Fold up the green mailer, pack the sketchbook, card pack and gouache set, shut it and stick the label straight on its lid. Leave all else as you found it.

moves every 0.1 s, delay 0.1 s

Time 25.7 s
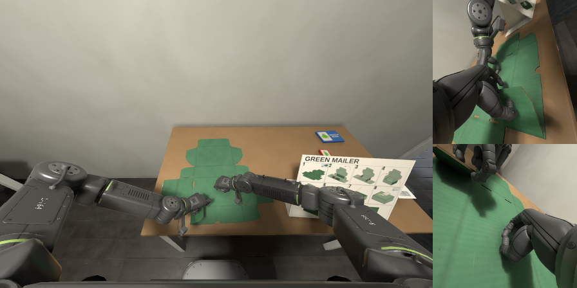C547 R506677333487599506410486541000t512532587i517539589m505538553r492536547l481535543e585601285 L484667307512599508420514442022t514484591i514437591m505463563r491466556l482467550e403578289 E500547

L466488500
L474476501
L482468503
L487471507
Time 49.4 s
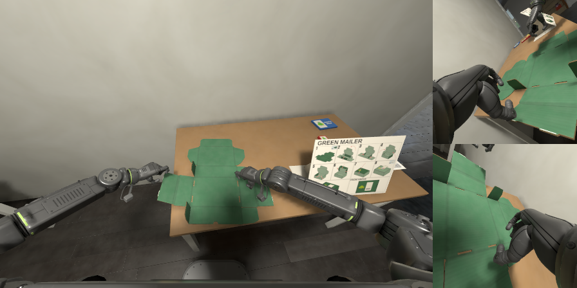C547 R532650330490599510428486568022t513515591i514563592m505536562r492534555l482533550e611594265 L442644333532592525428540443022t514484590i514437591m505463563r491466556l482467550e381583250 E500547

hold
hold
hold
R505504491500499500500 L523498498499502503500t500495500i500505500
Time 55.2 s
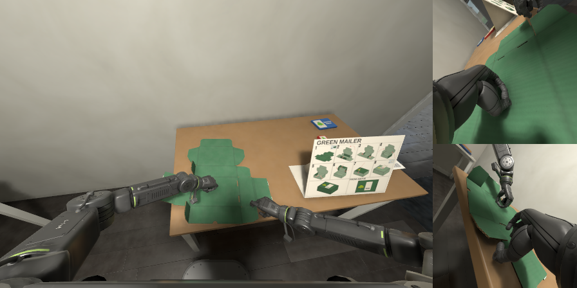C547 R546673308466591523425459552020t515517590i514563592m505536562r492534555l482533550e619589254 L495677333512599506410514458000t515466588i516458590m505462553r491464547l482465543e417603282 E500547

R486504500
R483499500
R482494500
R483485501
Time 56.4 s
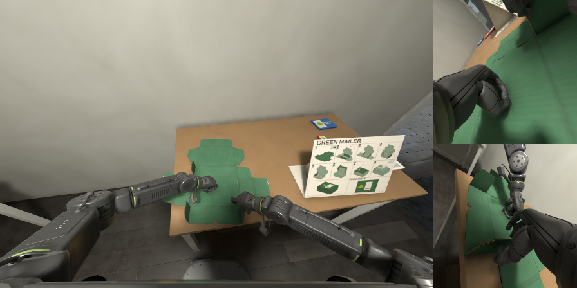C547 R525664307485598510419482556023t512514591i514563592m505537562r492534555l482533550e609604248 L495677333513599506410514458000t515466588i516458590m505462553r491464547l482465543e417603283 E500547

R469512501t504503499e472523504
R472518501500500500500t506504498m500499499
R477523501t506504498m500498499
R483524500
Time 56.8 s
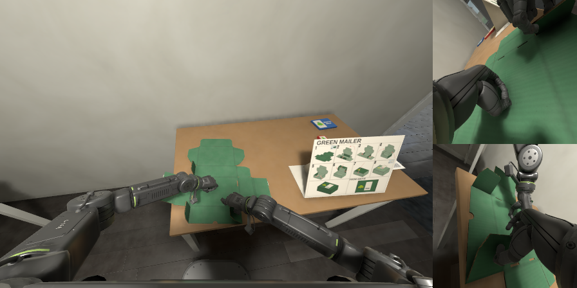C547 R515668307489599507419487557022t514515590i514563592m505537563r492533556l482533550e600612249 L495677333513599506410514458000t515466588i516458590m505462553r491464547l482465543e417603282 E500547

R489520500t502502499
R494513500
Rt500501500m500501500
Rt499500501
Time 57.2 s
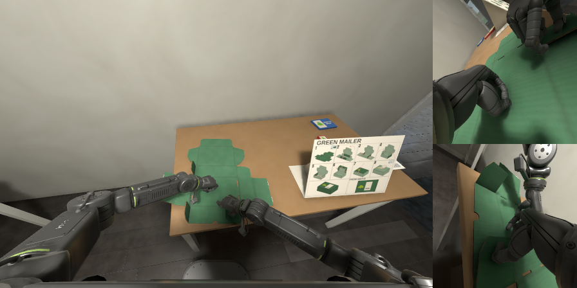C547 R512674307489599508419486557020t516517589i514563592m505536562r492533556l482533550e594616250 L495677333513599506410514458000t515466588i516458590m505462553r491464547l482465543e417603283 E500547

R504494500
R511481501t498499501
R521472501
R531472501t498498501
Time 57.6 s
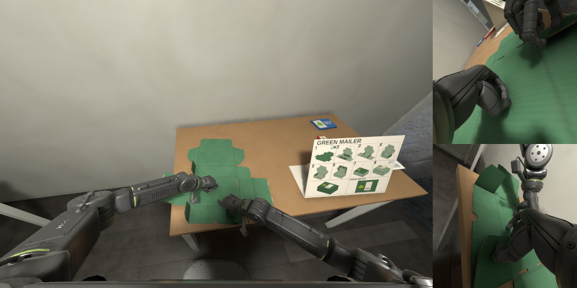C547 R514670307489599508419486557020t515517590i514563592m505537562r492533556l482533550e596615249 L496677333513599506410514458000t515466588i516458590m505462553r491464547l482465543e417603283 E500547

R537479500t498498501
R538488500
R534487501t500499500
R526475502t501500500
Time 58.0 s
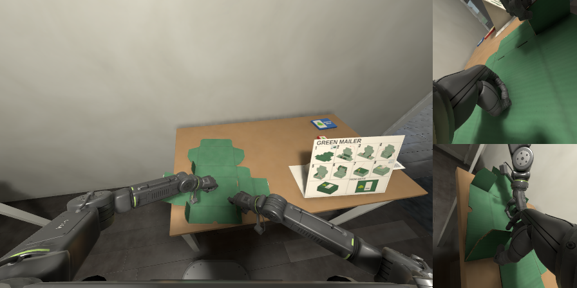C547 R525664307488599508419486557022t513515591i514563592m505537562r492533556l482533550e606607249 L495677333513599506410514458000t515466588i516458590m505462553r491464547l482465543e417603283 E500547

R518468505
R513473508
R514484518
R520492532
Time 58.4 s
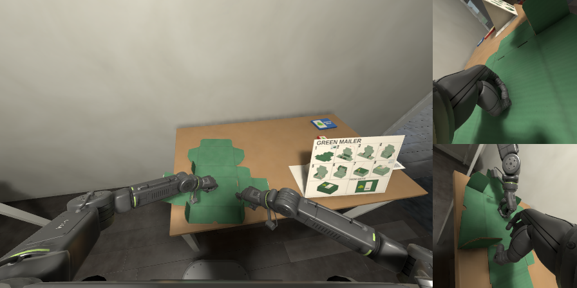C547 R532654309488599508419486557022t514515591i514563592m505537562r492533556l482533550e613599249 L495677333513599506410514458000t515466588i516458590m505462553r491464547l482465543e417603283 E500547

R527496546
R532499554
R533501560
R529506562
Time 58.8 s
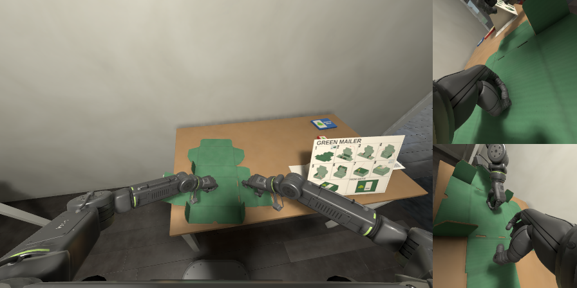C547 R541653324488599507419486557022t514515591i514563592m505537562r492533556l482533550e614594256 L495677333513599506410514458000t515466588i516458590m505462553r491464547l482465543e417603282 E500547

R521512564
R512519564
R505525562
R501529559
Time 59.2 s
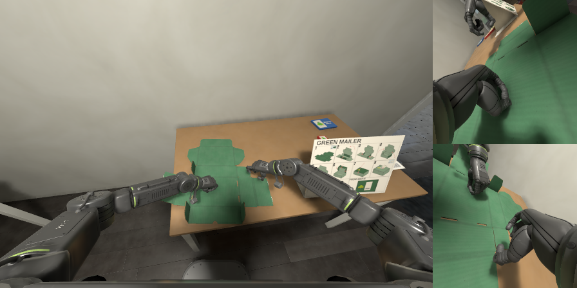C547 R548658346488599507419486557022t514515591i514563592m505537562r492533556l482533550e608596267 L495677333512599506410514458000t515466588i516458590m505462553r491464547l482465543e417603282 E500547

R499535549
R497542535
R496539519
R497526508
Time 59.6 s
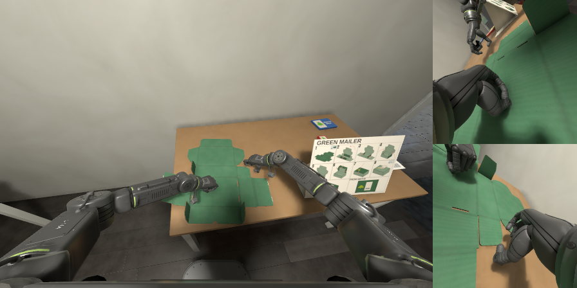C547 R548670362487599507419486557022t514515591i514563592m505537562r492533556l482533550e591602280 L495677333512599506410514458000t515466588i516458590m505462553r491464547l482465543e417603282 E500547

hold
R499504500
hold
hold
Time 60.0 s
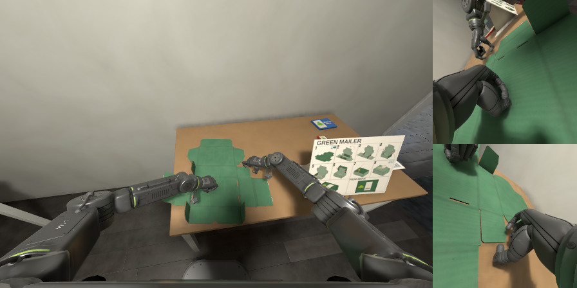C547 R547674363488599508419486557022t514515591i514563592m505537562r492533556l482533550e584604283 L495677333512599506410514458000t515466588i516458590m505462553r491464547l482465543e417603282 E500547

hold
hold
R500501500
hold
R500501500
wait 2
R499505500
R498509501
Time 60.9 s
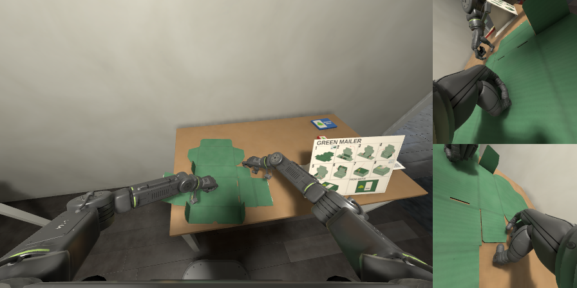C547 R547674363488599508419486557022t514515591i514563592m505537562r492533556l482533550e584604282 L495677333512599506410514458000t515466588i516458590m505462553r491464547l482465543e417603282 E500547

R496509501
R493505501
R492502500
R490501499501500500500
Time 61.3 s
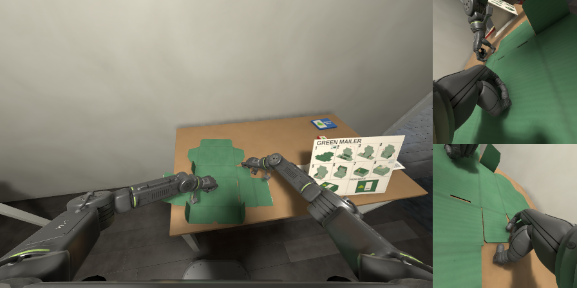C547 R546677363488599508419486557022t514515590i514563592m505537562r492533556l482533550e582604283 L495677333513599506410514458000t515466588i516458590m505462553r491464547l482465543e417603282 E500547

R492496499503500504500
R493491499507500510500t501501500
R494485499510500515500
R495481498512500518500t504503498
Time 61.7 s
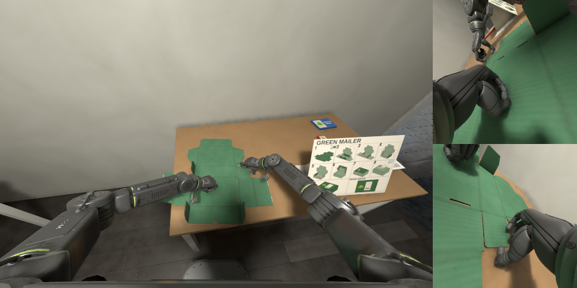C547 R544675363485598511419481556025t511513592i514563592m505537562r492533556l482533550e582606282 L495677333512599506410514458000t515466588i516458590m505462553r491464547l482465543e416603282 E500547

R494478498513500519500t505504498
R492477498513500519500
R488477499511501515500t507505498
R487480499507501510500t507505498
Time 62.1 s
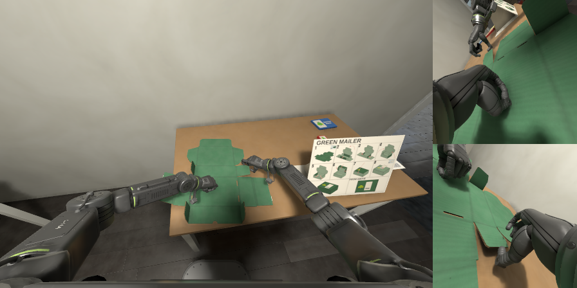C547 R543668363465591524426458552024t510513591i514563592m505537562r492533556l482533550e584610275 L495677333512599506410514458000t515466588i516458590m505462553r491464547l482465543e416603282 E500547

R498491500502500503500t507505499
R511504500497500497500
R518518500494500493500t505501501
R517528501494500492500t501499501
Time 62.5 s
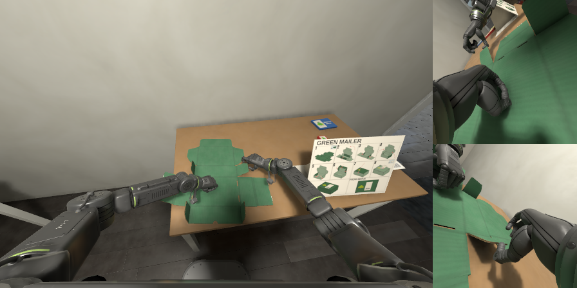C547 R542664363460587528428451550019t516518589i514563592m505537562r492533556l482533550e585611273 L495677333513599506410514458000t515466588i516458590m505462553r491464547l482465543e417603282 E500547

R509530500496500494500t497497501
R501525500
R493515500t497498501
R488507500
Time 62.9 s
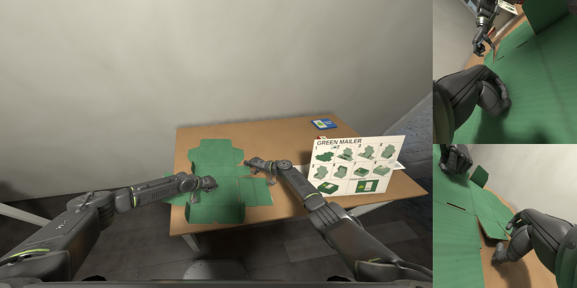C547 R546673363466591524425459552021t515516590i514563592m505537562r492533556l482533550e581610277 L495677333513599506410514458000t515466588i516458590m505462553r491464547l482465543e417603282 E500547

R484501500
R482498500e501501499
R483490501
R484481501499500499500
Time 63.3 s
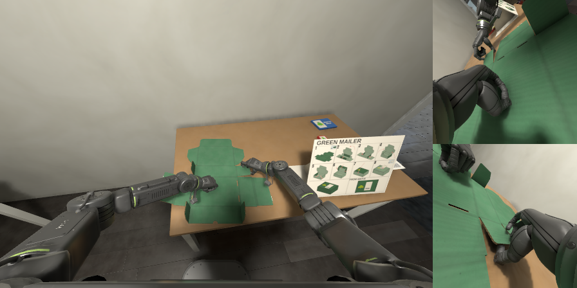C547 R542674363467591523425460552022t513515591i514563592m505537562r492533556l482533550e579610278 L495677333513599506410514458000t515466588i516458590m505462553r491464547l482465543e417603282 E500547

R482475501497500496500
R478475500494500492500
R472479500491500489500
R468484500490500487500t500500499
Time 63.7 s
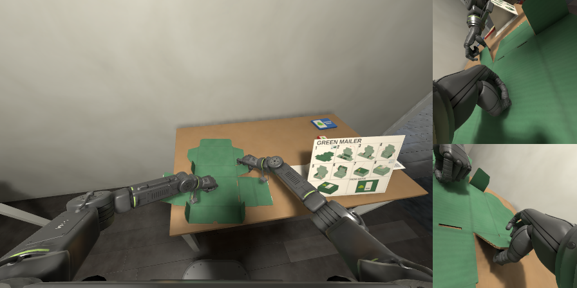C547 R536667363471594521423465554022t514515591i514563592m505537562r492533556l482533550e585608277 L495677333512599506410514458000t515466588i516458590m505462553r491464547l482465543e417603282 E500547

R466491500490500487500
R464498501492500489500
R465504501495500493500t501501499
R467510501t502502499m500499500
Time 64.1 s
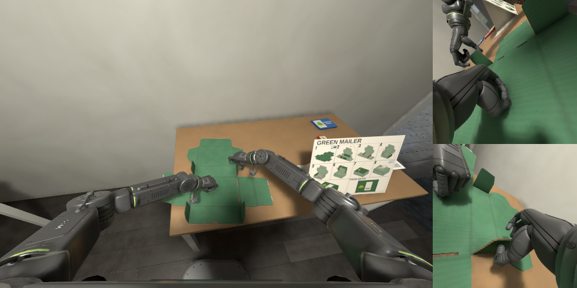C547 R525663363486598510419483556024t512514591i514563592m505537562r492533556l482533550e583602285 L495677333512599506410514458000t515466588i516458590m505462553r491464547l482465543e417603282 E500547

R471516501499501499500t504504499
R475521500t505505498m500498499
R481523500t503503499
R486522499
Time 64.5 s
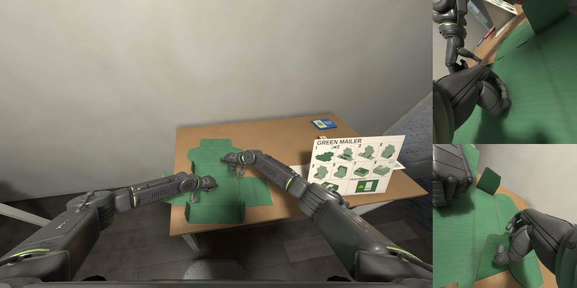C547 R515668363489599508419487557022t514515590i514563592m505537563r492533556l482533550e575603288 L496677333513599506410514458000t515466588i516458590m505462553r491464547l482465543e417603282 E500547

R492517499
R496509500
Rt500500501
R501499500t499500501
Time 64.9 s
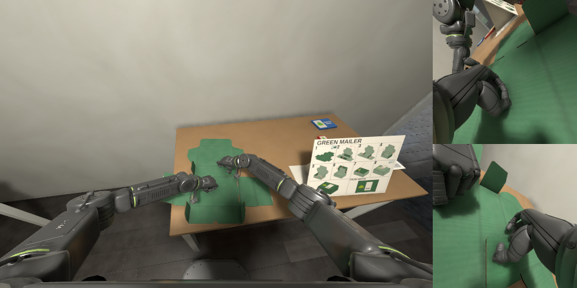C547 R512674363489599508419487557020t515517589i514563592m505537563r492533556l482533550e569605288 L496677333513599506410514458000t515466588i516458590m505462553r491464547l482465543e417603282 E500547

R508487500t499499501
R516476500t498499501e527491500
R526471501
R534475500t499499501
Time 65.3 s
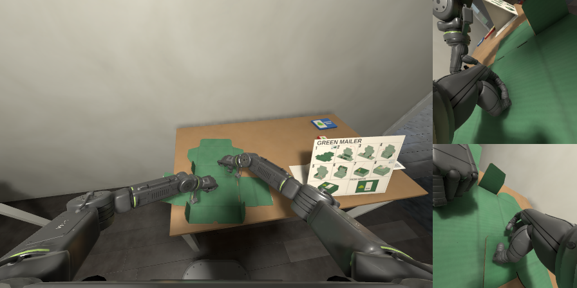C547 R514670363489599508419486557020t515517590i514563592m505537563r492533556l482533550e573604288 L496677333513599506410514458000t515466588i516458590m505462553r491464547l482465543e417603282 E500547

R538484499t499499500
R538489500t500499500
R530482499
R523471499
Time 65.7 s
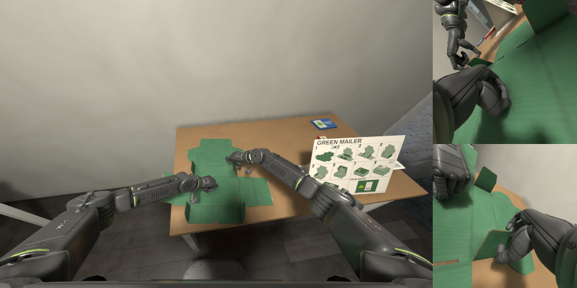C547 R525663363489599508419486557021t513516591i514563592m505537563r492533556l482533550e583601286 L495677333513599506410514458000t515466588i516458590m505462553r491464547l482465543e417603282 E500547

R517469496
R518477492
R527487482
R538495473
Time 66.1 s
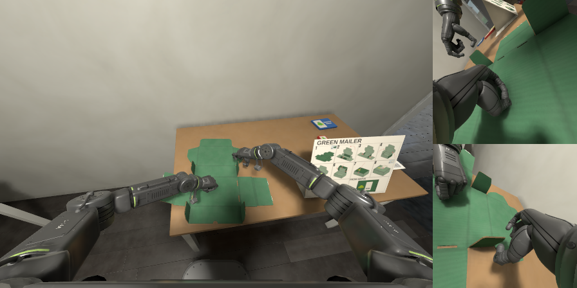C547 R533654362489599508419486557022t514516591i514563592m505537563r492533556l482533550e592597284 L495677333513599506410514458000t515466588i516458590m505462553r491464547l482465543e417603282 E500547

R548503466e541490467
R552510463
R553518463
R551525463
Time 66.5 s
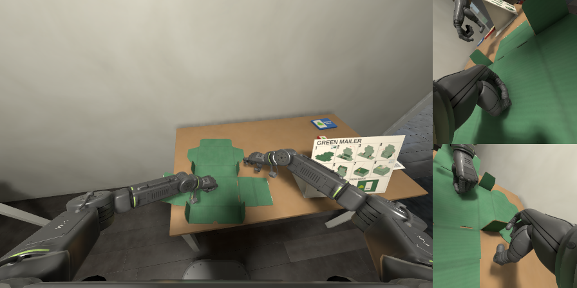C547 R547654351489599508419486557022t514516591i514563592m505537563r492533556l482533550e605594273 L495677333512599506410514458000t515466588i516458590m505462553r491464547l482465543e417603282 E500547

R547529466
R542532470
R530538478
R518541485
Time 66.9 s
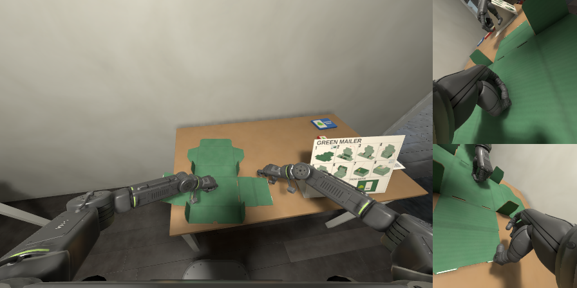C547 R563663340489599508419486557022t514516591i514563592m505537563r492533556l482533550e612594262 L495677333512599506410514458000t515466588i516458590m505462553r491464547l482465543e417603282 E500547

R508532492
hold
hold
hold
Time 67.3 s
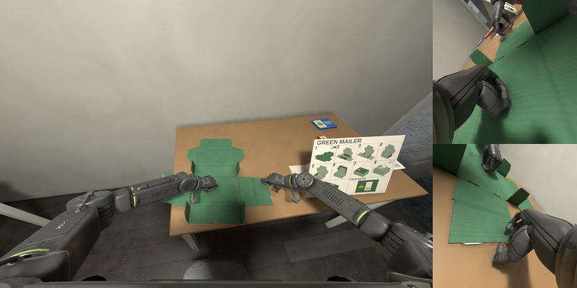C547 R568674336489599508419486557022t514516591i514563592m505537563r492533556l482533550e610598259 L495677333512599506410514458000t515466588i516458590m505462553r491464547l482465543e417603282 E500547

hold
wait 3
R499500501
hold
hold
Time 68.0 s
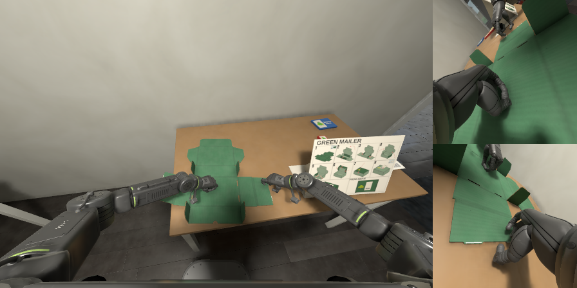C547 R568674336489599508419486557022t514516591i514563592m505537563r492533556l482533550e610598259 L495677333512599506410514458000t515466588i516458590m505462553r491464547l482465543e417603282 E500547

R500499500
hold
hold
hold
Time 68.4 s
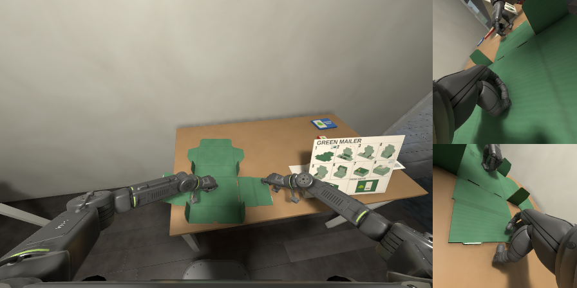C547 R568674336489599508419486557022t514516591i514563592m505537563r492533556l482533550e610598259 L495677333512599506410514458000t515466588i516458590m505462553r491464547l482465543e417603282 E500547

R499506501
R498510501500499500500
R495510501
R493505500
R491502500
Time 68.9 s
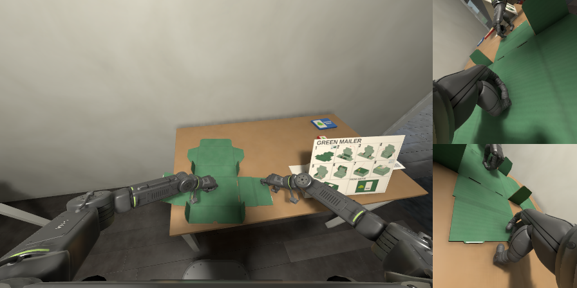C547 R568676336489599508419486557022t514516591i514563592m505537563r492533556l482533550e608600260 L495677333512599506410514458000t515466588i516458590m505462553r491464547l482465543e417603282 E500547

R489501500501500501500
R490496500503500505500
R493491499506500510500
R494486499510500515500
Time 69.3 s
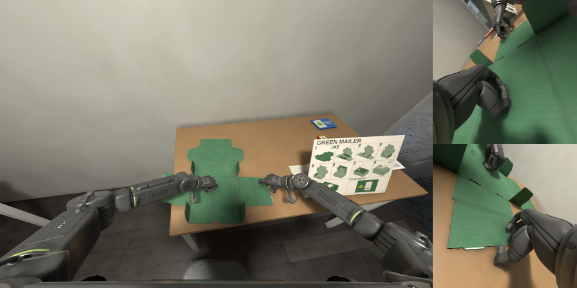C547 R565676336488599509419485556023t512514591i514563592m505537563r492533556l482533550e608601260 L495677334512599506410514458000t515466588i516458590m505462553r491464547l482465543e416603283 E500547

R494481499512500518500t503503498
R493478499513500520500
R491476499513500520500t505505497e493514480
R487477499511500516500t506506497e495510485
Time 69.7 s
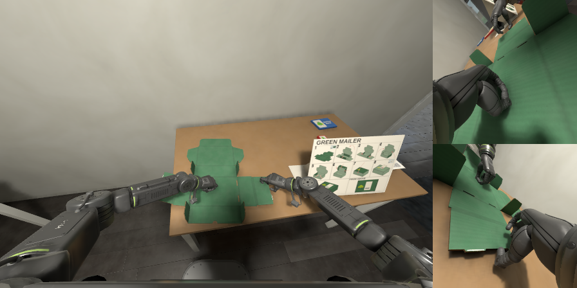C547 R564670336470593520423464553026t510511592i514563592m505537563r492533556l482533550e607604253 L495677334512599506410514458000t514466588i516458590m505462553r491464547l482465543e416603282 E500547

R486480500507501510500t506506497
R497490501502501503500t506506498
R511503501497500497500t506504499
R518518501495500493500
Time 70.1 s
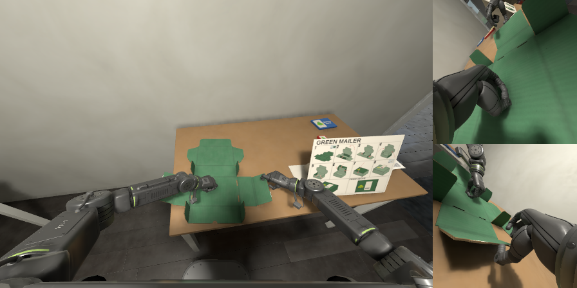C547 R562663336459586529429449549020t513517589i514563592m505537563r492533556l482533550e607605249 L495677334512599506410514458000t514466588i516458590m505462553r491464547l482465543e416603283 E500547

R517528501494500492500t500499501
R509530501496500494500t497497502
R501525501t496497502
R493515500
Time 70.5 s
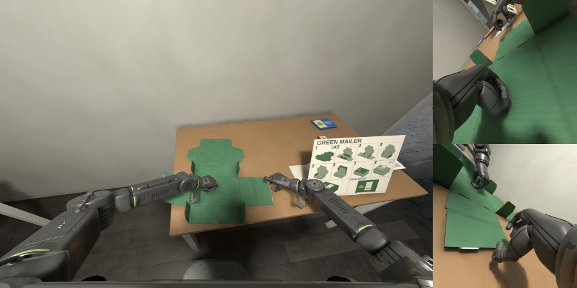C547 R567671336465591524425458551020t516517589i514563592m505537563r492533556l482533550e606606252 L495677333512599506410514458000t514466588i516458590m505462553r491464547l482465543e416603282 E500547

R487507500
R484501500
R482499499
R484495500
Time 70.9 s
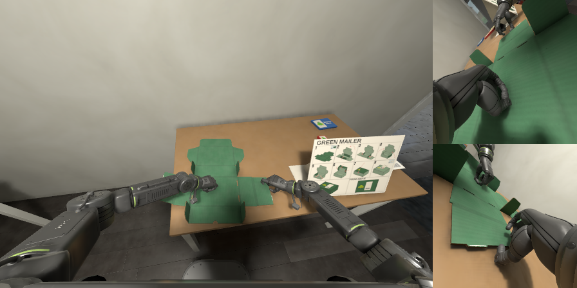C547 R565674337467591523425459552022t512515591i514563592m505537563r492533556l482533550e604608253 L495677334512599506410514458000t514466588i516458590m505462553r491464547l482465543e417603283 E500547

R485490500t504502499e506494500
R485482501t507503499e510490500
R483473500t509504499
R479464499t509505499
